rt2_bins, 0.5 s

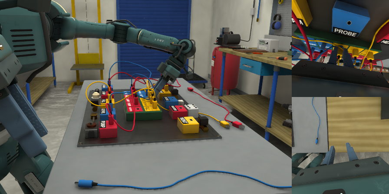R 330 -401 203, 38 18 -91, 42 -91 0, 36. L 419 330 69, -56 -14 -82, 24 -97 0, 18. Base. Camera 493 -677 336, -10 96 -27, 99 11 0

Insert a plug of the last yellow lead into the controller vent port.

0 128 128 128 128 128 128 172 129 128 122 128 128 128 255 128 128 128
